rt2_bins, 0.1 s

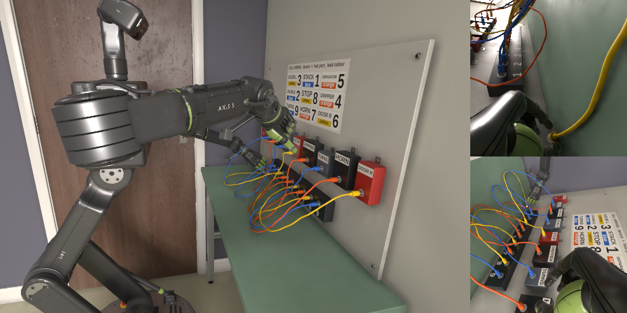R 480 -285 327, 70 -4 -72, 15 98 10, 12, tips 15 28 124, 15 65 125, 6 44 74, -10 40 66, -22 39 60. L 652 358 14, 72 -4 -70, -4 99 -10, 9, tips 14 -31 124, 15 -67 125, 6 -44 74, -10 -40 66, -22 -39 59. Base. Camera 176 -890 497, 23 93 -29, 97 -24 2

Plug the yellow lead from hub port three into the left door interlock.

0 128 128 128 128 128 128 223 128 128 128 128 128 128 128 128 128 128 128 128 128 128 128 128 128 128 128 128 128 216 128 129 128 128 128 128 128 128 128 128 128 128 128 128 128 128 128 128
